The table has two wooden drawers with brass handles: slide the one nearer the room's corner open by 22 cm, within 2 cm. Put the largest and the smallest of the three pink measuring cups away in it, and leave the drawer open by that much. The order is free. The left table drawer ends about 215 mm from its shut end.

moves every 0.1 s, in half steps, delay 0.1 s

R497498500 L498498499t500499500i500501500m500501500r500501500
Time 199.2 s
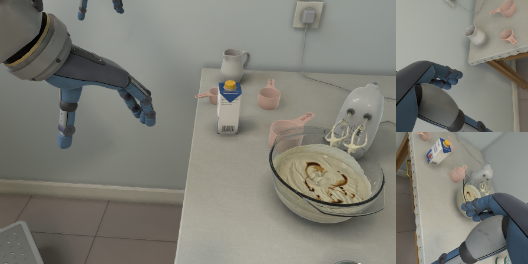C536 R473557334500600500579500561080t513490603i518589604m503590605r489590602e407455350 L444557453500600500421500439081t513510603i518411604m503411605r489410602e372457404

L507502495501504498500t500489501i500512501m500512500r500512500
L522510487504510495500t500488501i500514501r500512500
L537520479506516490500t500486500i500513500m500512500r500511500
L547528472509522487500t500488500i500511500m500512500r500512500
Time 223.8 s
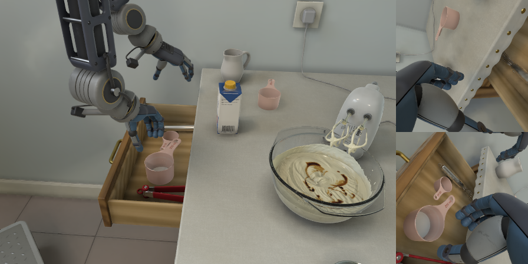C536 R473612401516598493538500592054t513506605i518574607m503572606r490573603e446486383 L485607466499594534400500498081t513510603i518415605m503411606r489410602e412497438

R497444461i500505498r500510499
R498460472
R497480485
hold
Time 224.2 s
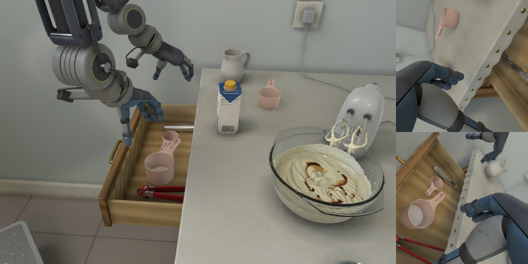C536 R472600393516598493538500592080t512490603i518585605m503589605r489589602e439475374 L485607466499594534400500498081t513510603i518415605m503411606r489410602e412497438

hold
hold
hold
hold
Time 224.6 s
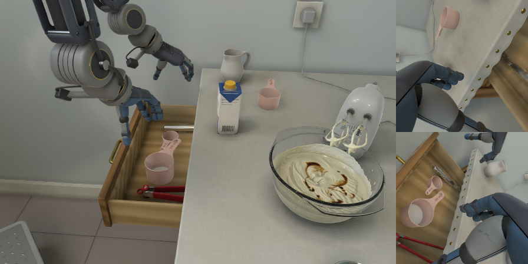C536 R472599392516599493538500592080t512490603i518585605m503589605r489590602e438474373 L485607466499594534400500498081t513510603i518415605m503411606r489410602e412497438

hold
hold
hold
hold
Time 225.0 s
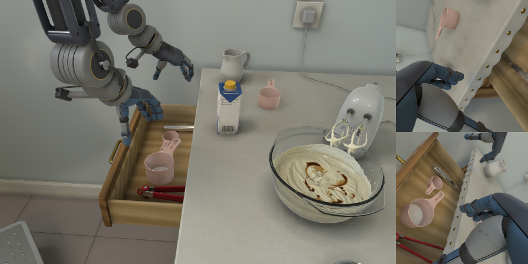C536 R472599392516599493538500592080t512490603i518585605m503589605r489590602e438474373 L485607466499594534400500498081t513510603i518415605m503411606r489410602e412497438

done
